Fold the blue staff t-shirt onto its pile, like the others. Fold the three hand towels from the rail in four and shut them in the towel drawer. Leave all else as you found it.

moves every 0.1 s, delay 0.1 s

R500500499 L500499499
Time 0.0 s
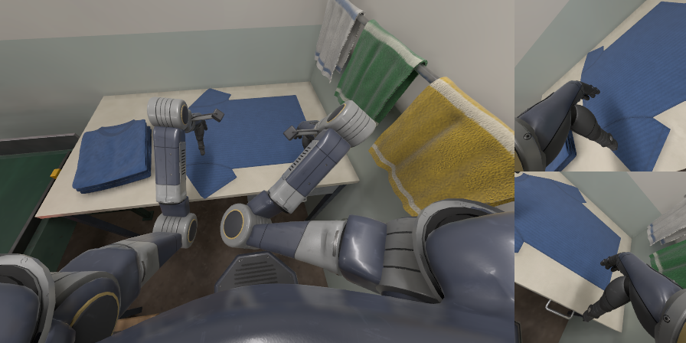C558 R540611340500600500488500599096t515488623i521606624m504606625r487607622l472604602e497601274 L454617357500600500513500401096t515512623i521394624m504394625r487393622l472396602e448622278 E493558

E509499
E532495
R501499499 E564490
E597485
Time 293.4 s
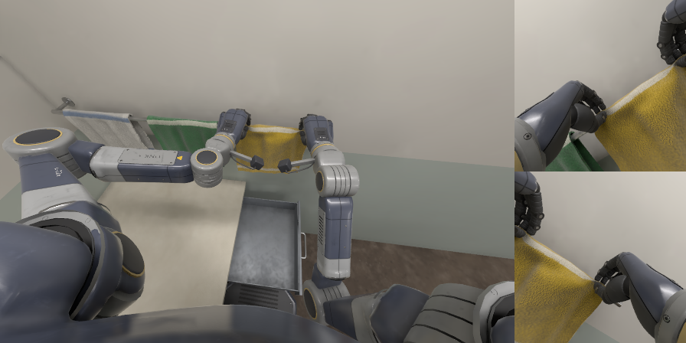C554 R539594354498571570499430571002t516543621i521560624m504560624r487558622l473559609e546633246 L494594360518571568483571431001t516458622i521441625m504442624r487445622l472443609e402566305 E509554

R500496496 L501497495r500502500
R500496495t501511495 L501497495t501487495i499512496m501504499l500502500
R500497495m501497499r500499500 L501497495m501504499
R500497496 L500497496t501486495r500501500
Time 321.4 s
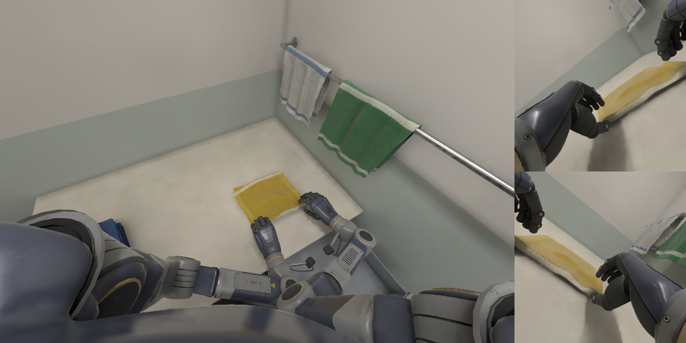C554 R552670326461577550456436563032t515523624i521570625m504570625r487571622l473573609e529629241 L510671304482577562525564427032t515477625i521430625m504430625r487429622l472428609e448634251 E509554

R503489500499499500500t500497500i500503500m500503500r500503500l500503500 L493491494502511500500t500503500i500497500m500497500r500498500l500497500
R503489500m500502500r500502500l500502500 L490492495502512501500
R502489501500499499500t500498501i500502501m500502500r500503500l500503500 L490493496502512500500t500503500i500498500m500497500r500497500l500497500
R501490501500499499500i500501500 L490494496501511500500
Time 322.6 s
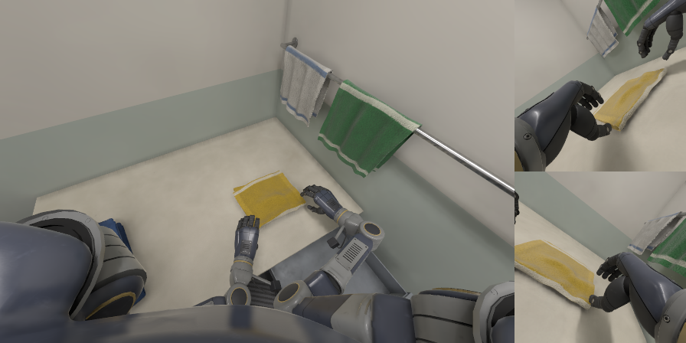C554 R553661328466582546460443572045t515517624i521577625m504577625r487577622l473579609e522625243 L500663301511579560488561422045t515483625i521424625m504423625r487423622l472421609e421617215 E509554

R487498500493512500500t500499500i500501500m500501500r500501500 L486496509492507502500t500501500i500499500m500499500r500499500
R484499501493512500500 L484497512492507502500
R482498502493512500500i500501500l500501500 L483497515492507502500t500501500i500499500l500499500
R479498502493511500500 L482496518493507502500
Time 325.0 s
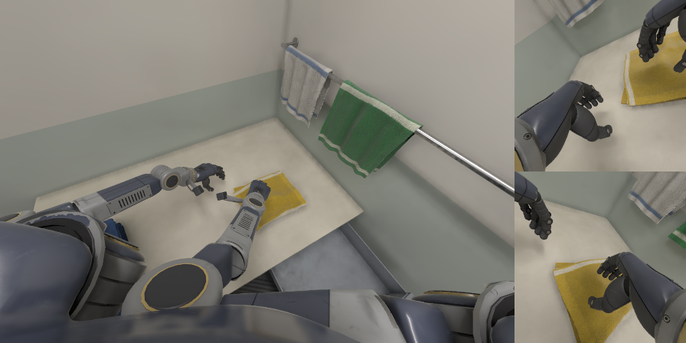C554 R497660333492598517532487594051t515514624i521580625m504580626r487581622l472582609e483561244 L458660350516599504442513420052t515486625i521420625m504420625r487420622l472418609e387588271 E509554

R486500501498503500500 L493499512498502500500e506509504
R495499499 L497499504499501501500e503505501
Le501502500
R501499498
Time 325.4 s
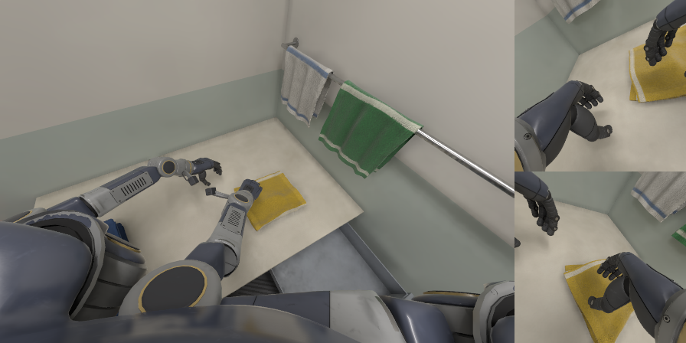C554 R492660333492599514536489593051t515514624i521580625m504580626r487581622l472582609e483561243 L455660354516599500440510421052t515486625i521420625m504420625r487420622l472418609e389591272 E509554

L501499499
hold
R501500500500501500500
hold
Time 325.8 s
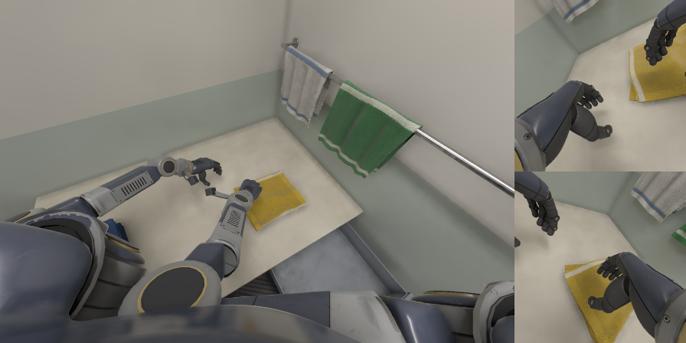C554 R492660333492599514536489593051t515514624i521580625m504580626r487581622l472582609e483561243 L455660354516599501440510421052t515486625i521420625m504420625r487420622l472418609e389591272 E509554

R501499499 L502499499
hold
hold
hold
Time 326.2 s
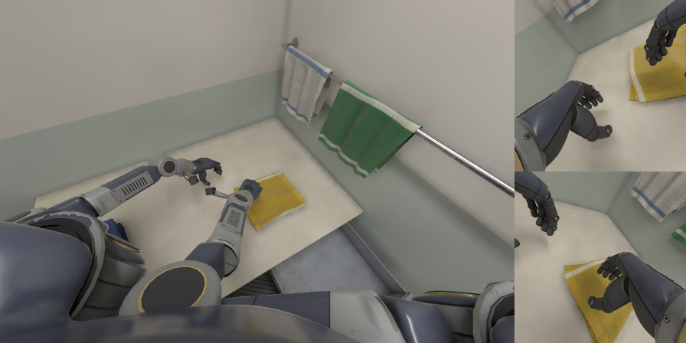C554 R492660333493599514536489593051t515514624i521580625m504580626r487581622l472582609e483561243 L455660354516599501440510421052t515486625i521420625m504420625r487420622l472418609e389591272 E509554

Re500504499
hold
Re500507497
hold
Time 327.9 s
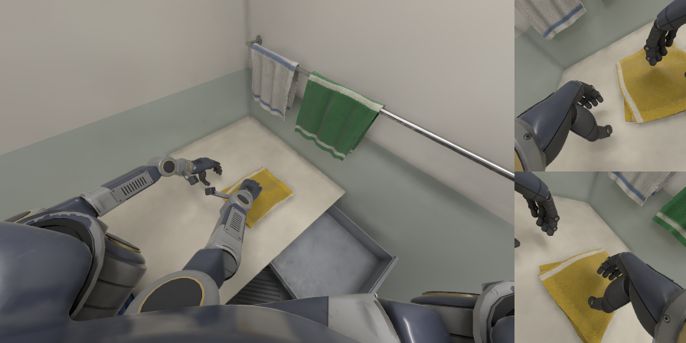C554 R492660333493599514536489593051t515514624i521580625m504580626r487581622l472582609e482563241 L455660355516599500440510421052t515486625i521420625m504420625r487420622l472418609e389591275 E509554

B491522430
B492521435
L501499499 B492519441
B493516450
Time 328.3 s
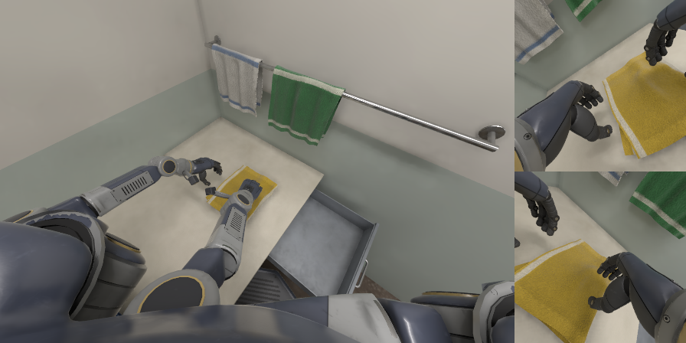C554 R492660333493599514536489593051t515514624i521580625m504580626r487581622l472582609e482563241 L455660355516599500440510421052t515486625i521420625m504420625r487420622l472418609e389591275 E509554

B495512462
B497507476
B498503489
hold
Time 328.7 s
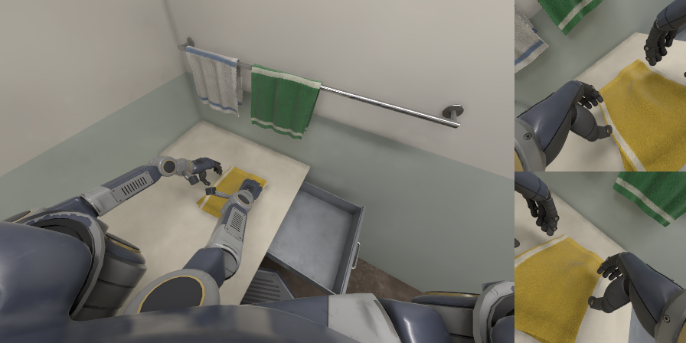C554 R492660333493599514536489593051t515514624i521580625m504580626r487581622l472582609e483563241 L455660354516599500440510421052t515486625i521420625m504420625r487420622l472418609e390591273 E509554

hold
hold
hold
hold
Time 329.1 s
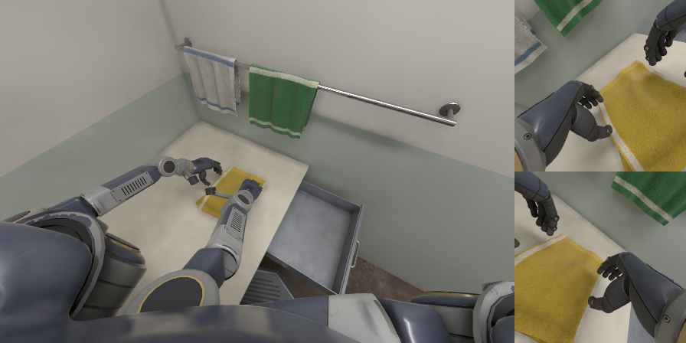C554 R492660333492599514536489593051t515514624i521580625m504580626r487581622l472582609e483563241 L455660354516599501440510421052t515486625i521420625m504420625r487420622l472418609e389591272 E509554

R501499499
R502499500
R502499501501500500500
R501498501502500500500e500500500
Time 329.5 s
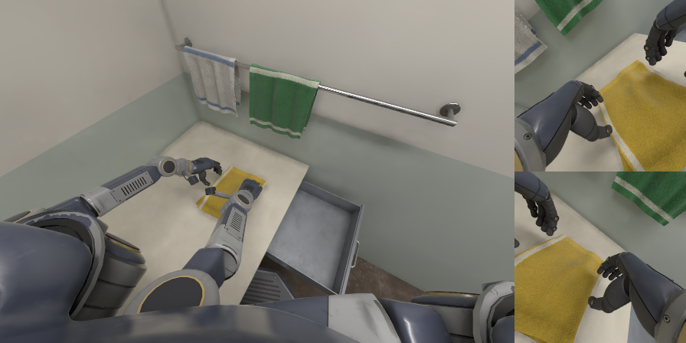C554 R492660333493599514536489593051t515514624i521580625m504580626r487581622l472582609e483564241 L455660354516599501440510421052t515486625i521420625m504420625r487420622l472418609e389591272 E509554

R501497502502500500500e500499501
R502497503502500500500e500499502
R502497504502500499500e500499502
R501497504502499499500e500499502
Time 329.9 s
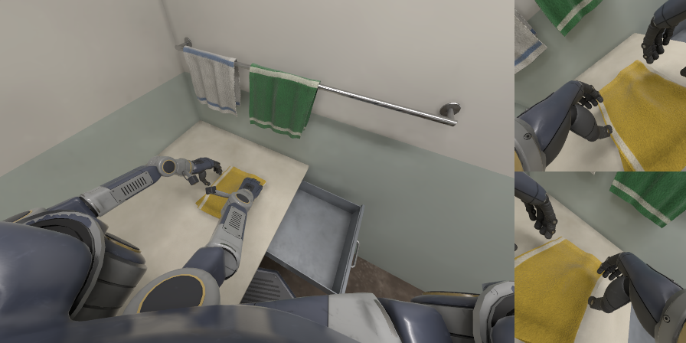C554 R492659335493598517536486592051t515514624i521580625m504580626r487581622l472582609e483563242 L455659354516599500440510421052t515486625i521420625m504420625r487420622l472418609e389590272 E509554

R500497505503499500500e501500503
R501497505503499501500e500500504
R500497505503499501500e501501504
R499498505503498500500e500501504
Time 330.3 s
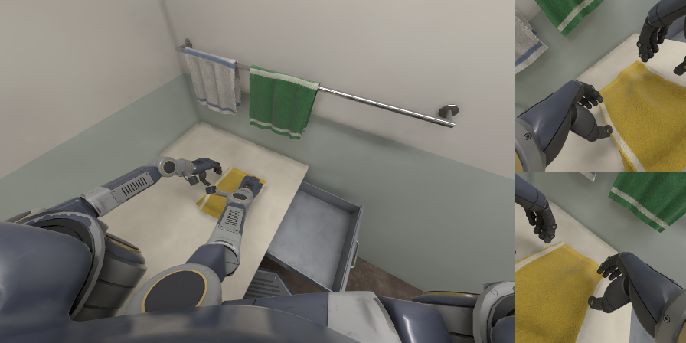C554 R492658337493598521535483592051t515514624i521580625m504580626r487581622l472582609e483563243 L455660354516599500440510421052t515486625i521420625m504420625r487420622l472418609e389590272 E509554

R497497505503498501500e501500504
R498499503502498501500e500500504
R496497503501497502500e501499505
R497500502501497502500e500500505
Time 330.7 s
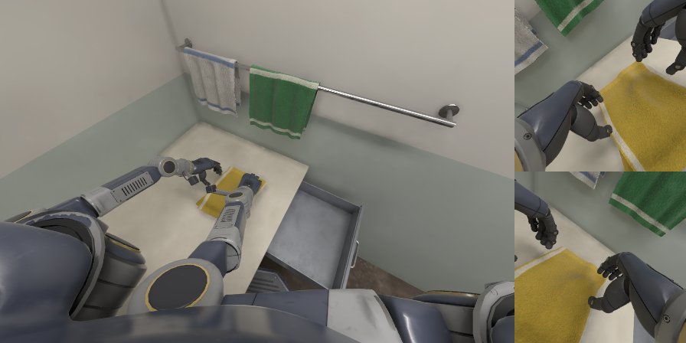C554 R490657340491597524532480593051t515514624i521580625m504580626r487581622l472582609e483562244 L455660354516599500440510421052t515486625i521420625m504420625r487420622l472418609e389590272 E509554

R496499503501498502500
R497502501499498502500
R496500500499497502500
R497503499499497501500
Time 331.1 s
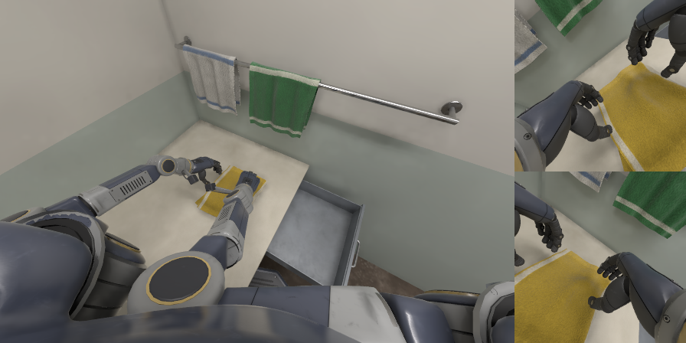C554 R489656341487596523529481594051t515514624i521580625m504580626r487581622l472582609e483562246 L455659354516599501440510421052t515486625i521420625m504420625r487420622l472418609e389590272 E509554

R497503498498498501500
R498504497497498501500
R499505497497499501500
R501505497496499501500e501495510
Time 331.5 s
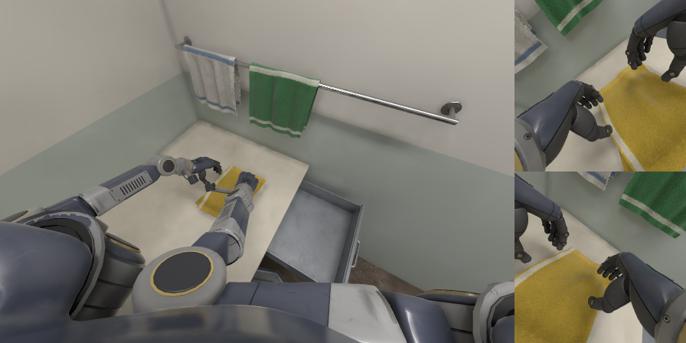C554 R487659340485597519526485595051t515514624i521580625m504580626r487581622l472582609e484561248 L455659354516599501440510421052t515486625i521420625m504420625r487420622l472418609e389590272 E509554

R502504496496499500500e501498504
R503505496497500500500e501502503
R504505495496501499500e502501504
R506504496496502499500e502498506
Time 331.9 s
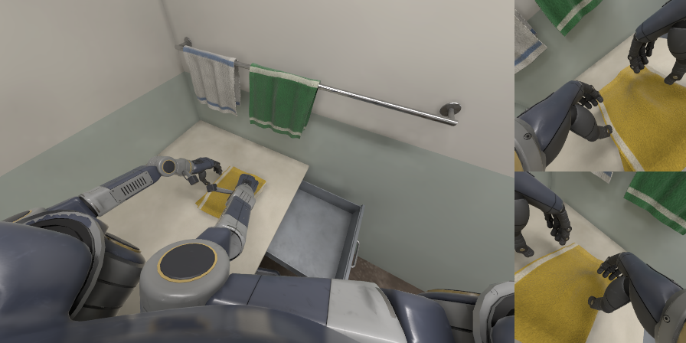C554 R487662339485598514525490596051t515514624i521580625m504580626r487581622l472582609e484562250 L455660354516599501440510421052t515486625i521420625m504420625r487420622l472418609e389591272 E509554

R507505496497502498500e502498506
R506503497497501498500e501499504
R507502498498502498500e501499504
R507502498499502498500e501501503
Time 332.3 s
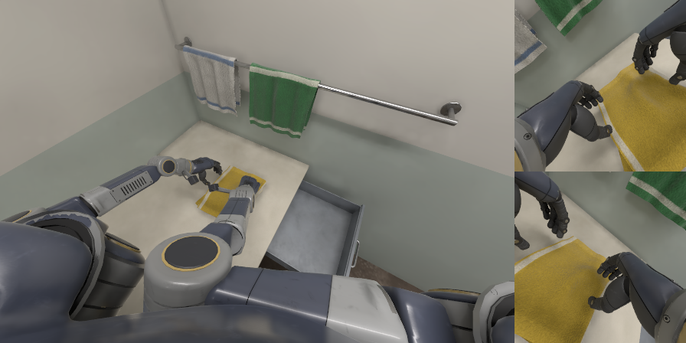C554 R489664338487599509527495596051t515514624i521580625m504580626r487581622l472582609e485561252 L455660354516599501440510421052t515486625i521420625m504420625r487420622l472418609e389591272 E509554

R506502498499501498500e500504500
R506501499499501498500e500504500
R506501498499501498500e500502501
R504499499499501499500e501499502
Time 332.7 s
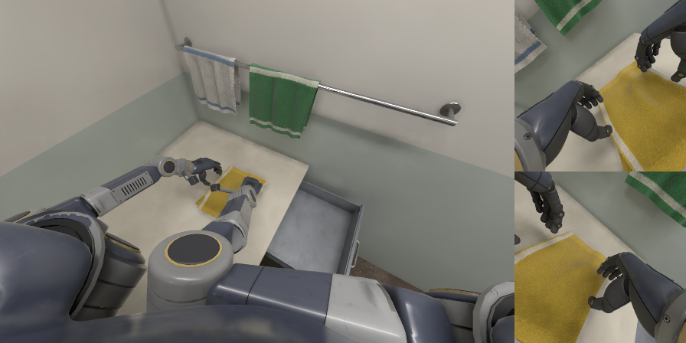C554 R492664338490599508529495596051t515514624i521580625m504580626r487581622l472582609e485561253 L455659354516599501440510421052t515486625i521420625m504420625r487420622l472418609e389591272 E509554

R504500499499501499500e501499503
R503500500500501499500e500501502
R504501499e500503500
hold
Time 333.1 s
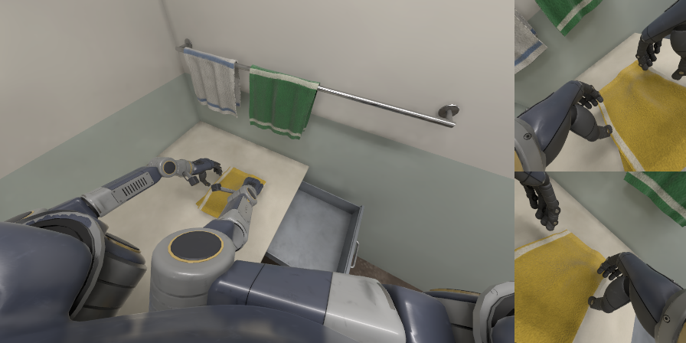C554 R493665338492599507530496595051t515514624i521580625m504580626r487581622l472582609e485561253 L455659354516599500440510421052t515486625i521420625m504420625r487420622l472418609e389590272 E509554

hold
hold
hold
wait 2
R502499498
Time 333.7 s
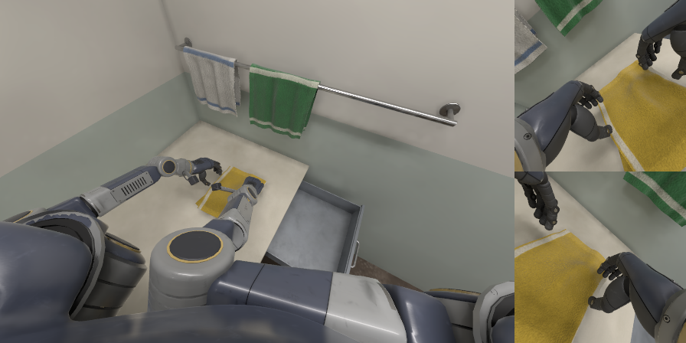C554 R494665338492599507530496595051t515514624i521580625m504580626r487581622l472582609e485562253 L455660354516599501440510421052t515486625i521420625m504420625r487420622l472418609e389591272 E509554

hold
hold
hold
R501504499 L503507500500500501500e505510500
R501508499 L505514501499499502500e510519500
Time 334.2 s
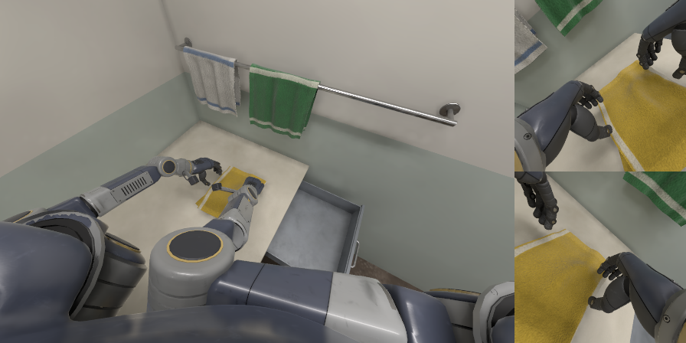C554 R494665337492599507530496595051t515514624i521580625m504580626r487581622l472582609e485562253 L455660354516599501440510421052t515486625i521420625m504420625r487420622l472418609e390592272 E509554

R501509500 L506517501498498503500e512521500
R501509500 L505517501e512520500
R501510499 L506516501499499502500e513520499
R501510498 L505516500499499503500e513518500
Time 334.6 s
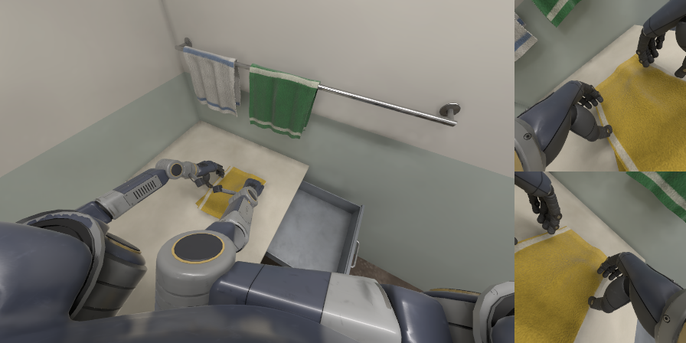C554 R494670338492599507530496595051t515514624i521580625m504580626r487581622l472582609e485567253 L457668355513599498441506419052t515486625i521420625m504420625r487420622l472418609e395601272 E509554

R500510499 L503514500500499502500e510514499
R501511499 L501512500e508512497
R501511499 L501511499e508511497
R501511499 L501511499e508510497
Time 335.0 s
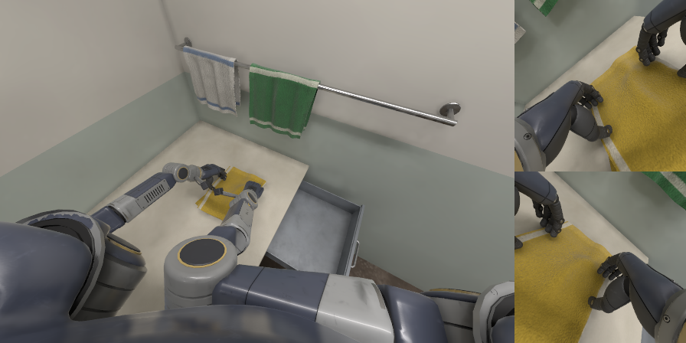C554 R494675338492599507530496595051t515514624i521580625m504580626r487581622l472582609e486572253 L458674356511599498442505419052t515486625i521420625m504420625r487420622l472418609e399607271 E509554

R501508499 L501508499e507508498
R501504499 L501504499e505505498
R501503499t499499500 L500503499e504504499
R501504499 L501505498e503504499
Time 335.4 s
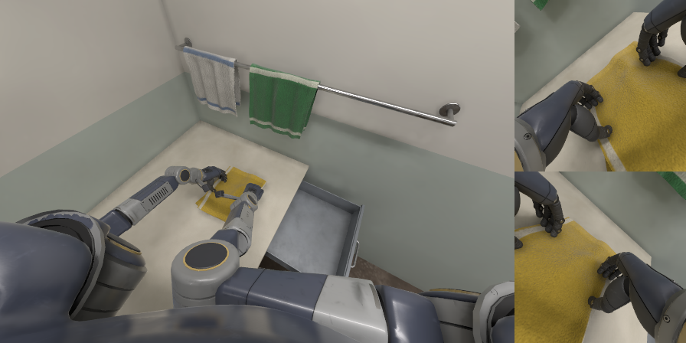C554 R494678338492599507530496595051t516514624i521580625m504580625r487581622l472582609e486575253 L458678356511599498442505419052t515487624i521420625m504420625r487420622l472418609e401610270 E509554

R501504499 Lm501500500e502503500
Rt499500500r500497500l500498500 Lr500503500l500503500
Rt500507500i500496500m500498500r500494500l500495500 Lt501492499i500504500m500502500r500506500l500505500
Rt501514498i500492499m500496499l500495500 Lt501484498i500508500m500504500
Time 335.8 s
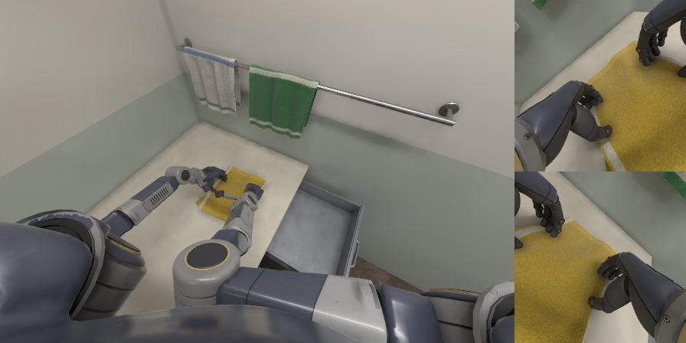C554 R494678338492599507530496595051t515514624i521580625m504580625r487579622l472581609e486575254 L458678356510599498442505419052t515486624i521420625m504420625r487421622l472419609e402610271 E509554

Rt501520497i500490499m500494499 Lt502478496i500511499m500506499l501503500
Rt501520496i500490499m500493499r500497500l500496500 Lt502479496i499512498m500508499r500503500l501504500
Rt500511498m500494500r500495500l500495500 Lt501489498m500507499r500505500l500506500
Rt499502500m500495500r500494500l500494500 Lt499499501i500504500m500505500r500506500l500506500
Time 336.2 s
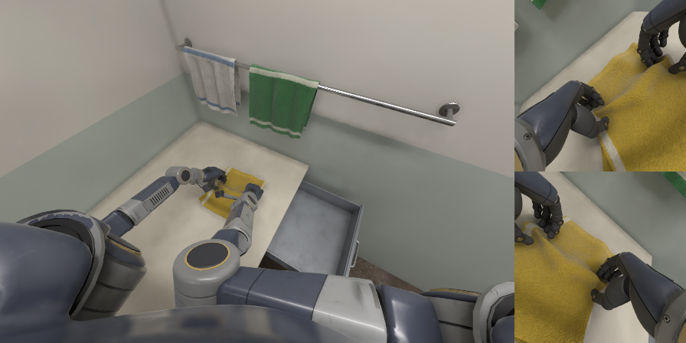C554 R494678338492599507530496595026t516532622i521571625m504575624r487574622l472576609e486575253 L458678356511599498442505419024t517466621i521430624m504426624r487426622l473424609e402610270 E509554

Rt499497501r500494500l500495500 Lt499504502i500501501m500503501r500506500l500506500
Rt499495502i500500501m500498501l500496500 Lt499506502r500505500
Rt499495502r500497500l500497500 Lm500502501r500504500l500504500
Rt499495502l500499500 Lt499505501i500499500r500501500l500501500
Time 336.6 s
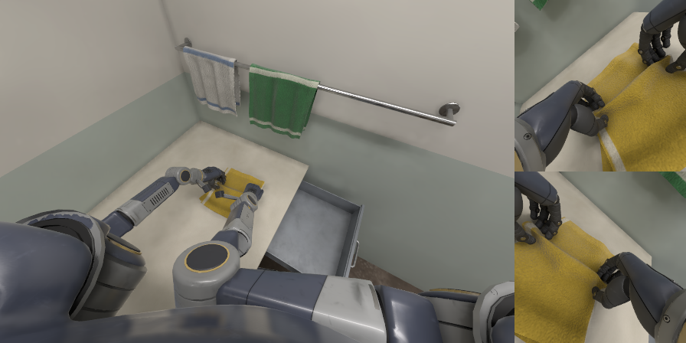C554 R494678338492599508530495595022t516532622i521568625m504570624r487567622l472569609e486576253 L458678356511599499442505419020t516467622i521433625m504430625r487434622l473432609e402610270 E509554

Rt499493501i500503500m500501500r500502500l500503500 Lt499508502i500497501m500499501r500497500l500497500
Rt499490501i500505500m500503500r500506500l500507500 Lt499511502i500495501m500497501r500493500l500493500
Rt499490501r500507500l500507500 Lt499511502i500494501m500496501r500492500l500492500
Rt499491501i500504500m500503501 Lt499511501i501495500m500496500
